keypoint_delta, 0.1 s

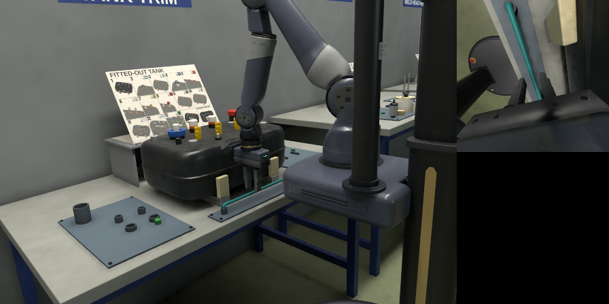R 49 398 1044, 0 100 1, -67 -1 74, 30. Base. Camera 447, -2 26 96, 100 7 0

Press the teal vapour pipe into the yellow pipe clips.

R500507500501500500501500500 B500500500
